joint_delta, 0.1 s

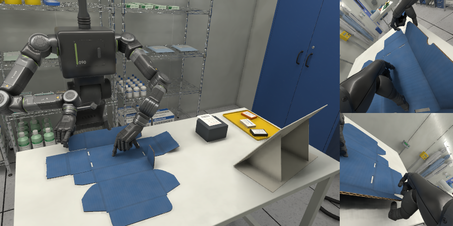R joints 35 39 -67 122 -8 -99 88, 427 -188 22, 27 -12 -96, 87 -40 30, 30, tips 16 16 107, 16 78 108, 7 44 75, -10 40 66, -21 39 60. L joints 58 19 -60 65 83 -65 -50, 534 31 12, 1 -1 -100, -15 99 -1, 73, tips 15 13 122, 15 -105 124, 6 -44 74, -10 -40 66, -21 -39 60. Torso joints 349. Base. Camera 1401 -261 658, -77 45 -45, 47 88 6

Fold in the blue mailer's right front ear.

R503498502495504503497499t500501500i499500500m500500500r500499499l500499500 L491497496486498506489485t500496501i500499500m500501501r500500500l499501499 B500500500
